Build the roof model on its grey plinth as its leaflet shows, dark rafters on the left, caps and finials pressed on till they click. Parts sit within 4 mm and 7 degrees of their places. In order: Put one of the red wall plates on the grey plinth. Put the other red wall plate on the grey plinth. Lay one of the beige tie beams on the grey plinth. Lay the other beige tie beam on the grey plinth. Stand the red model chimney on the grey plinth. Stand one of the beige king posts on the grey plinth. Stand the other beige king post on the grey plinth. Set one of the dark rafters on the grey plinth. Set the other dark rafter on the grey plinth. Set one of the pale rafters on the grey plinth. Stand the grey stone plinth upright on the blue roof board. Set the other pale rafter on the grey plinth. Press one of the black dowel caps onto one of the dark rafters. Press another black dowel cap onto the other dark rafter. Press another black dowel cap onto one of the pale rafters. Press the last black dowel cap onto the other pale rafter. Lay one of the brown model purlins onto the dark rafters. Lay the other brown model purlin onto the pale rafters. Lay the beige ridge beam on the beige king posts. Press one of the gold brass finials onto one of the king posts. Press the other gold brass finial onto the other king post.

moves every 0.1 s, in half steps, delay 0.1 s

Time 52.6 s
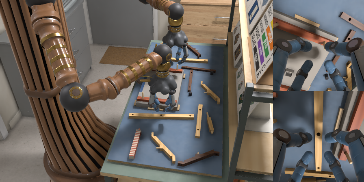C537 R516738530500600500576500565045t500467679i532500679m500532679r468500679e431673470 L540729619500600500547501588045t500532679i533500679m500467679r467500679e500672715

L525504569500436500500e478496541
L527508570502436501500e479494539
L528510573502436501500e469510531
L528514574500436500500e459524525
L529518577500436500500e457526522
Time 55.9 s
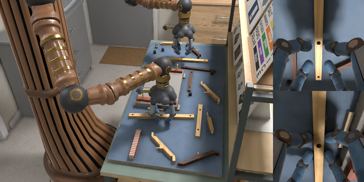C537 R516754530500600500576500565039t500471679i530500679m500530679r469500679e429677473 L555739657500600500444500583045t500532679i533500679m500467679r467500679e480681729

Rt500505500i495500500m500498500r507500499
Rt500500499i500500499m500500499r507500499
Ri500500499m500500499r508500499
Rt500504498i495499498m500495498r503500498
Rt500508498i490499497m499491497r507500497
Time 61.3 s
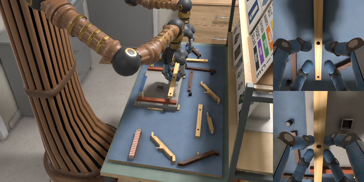C537 R535737584500600500445500583030t500476679i525502679m501525679r476498678e478655497 L555739657500600500444500583045t500532679i533500679m500467679r467500679e480681729

R496530499501500498500
R497520497e502504505
R499508497t500506497i494496497m496493497r505504498
Rt500502499i498498499m499498499r502501499
Rt500499500i501500500m500501500r499500500
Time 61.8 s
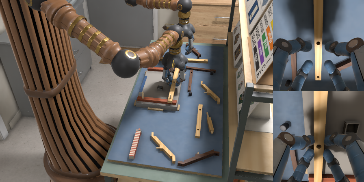C537 R535743584501600500445500583030t500476679i525503679m501526679r476498678e478657497 L555739657500600500444500583045t500532679i533500679m500467679r467500679e480681729

Rt500499500i501500500m500501500r498500500
Rt500498500i502499500m499502500r498500500
Rt500497500i502499500m499502500r497501500
Rt500493500i506498500m499506500r494501500
Ri506497500m498506500
Rt500496500i504498500m499504500r496501501
Rm499501500r498501501
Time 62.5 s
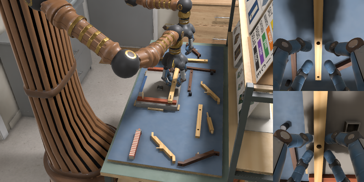C537 R535743584501600500445500583045t500468679i532501679m501532679r469499678e478657497 L555739657500600500444500583045t500532679i533500679m500467679r467500679e480681729

hold
hold
Ri500499500 L498518499
L497540501
L496552500
L496554499e495510490
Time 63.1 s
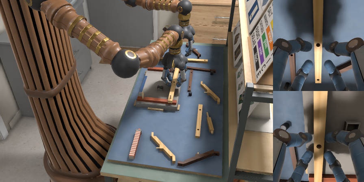C537 R535743584501600500445500583046t500468679i533500679m500532679r468499679e478657497 L555744658500600500444500583045t500532679i533500679m500467679r467500679e478684728

L497546497
L498532499
R496500499 L496514499
L498502499
hold
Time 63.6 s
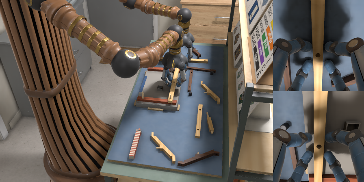C537 R535743584501600500445500583046t500468679i533500679m500532679r468499679e478657497 L555754657500600500444500583045t500532679i533500679m500468679r467500679e477685727

Lt500497500i497500500m500503500r502500500
Lt500495500i495500500m500506500r505500500
hold
L498502499500500500500t500494499i494500499m500506499r505500500
Lt500494500i494500500m500507499r505500500
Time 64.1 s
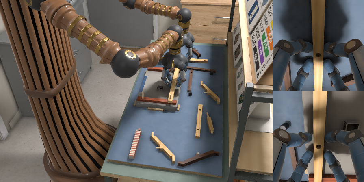C537 R535743584501600500445500583046t500468679i533500679m500532679r468499679e478657497 L555753657500600500444500583038t500528679i528500679m500471680r472500679e477685727

Lt500499500i499500500r502500500
Lt500499499i498501499m500502499
Lt500496498i494501497m500506497r506499497
Lt500493496i489501495m499509495r510499495
Lt500493497
Li491502496r508499496
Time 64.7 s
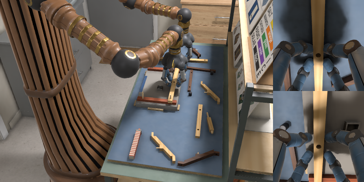C537 R535743584501600500445500583046t500468679i533500679m500532679r468499679e478657497 L555754658500600500444500583032t500526678i525498678m501475678r475502678e477685727

Lm498507497
Li492503496r506497497
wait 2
R497472497 L496472499
R495444492500504500500 L493444495500502500500i492505496m497507497
R479434464498522499500 L478418479500516500500
R461442438497544501500 L459408455500532500500
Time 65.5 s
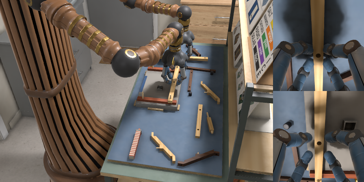C537 R535737583501600500446501584046t500468679i533500679m500532679r468499679e478655496 L554748657500600500444500583031t500525678i525498678m501475678r475502678e478684728

R455464421497558501500 L438418432500546500500e539470500
R452488416497566501500e441518446 L423440414499558502500i492505496r506496497e544472491
R454500419497570501500 L419464408501564503500
R458502424496570500500 L419478408499568502500
R460502430496568500500 L417490409499570502500
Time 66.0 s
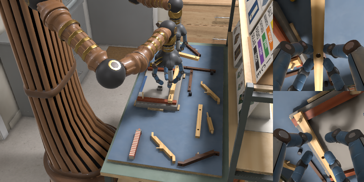C537 R524729564501600498496502600046t500468679i533500679m500532679r468500679e463658480 L538730639500600500486500599031t500526678i525499678m501475678r475502678e486677728

R461500434496568500500 L418496412500568500500
R460500436494570500500 L418498412499568502500
R462500437494570498500e451506471 L419496410499568502500i492506496m496506497r506495497
R463500439495568496500e458488465 L417496407499566502500
R466500438495568496500e461478462 L414494406499564502500e557478421
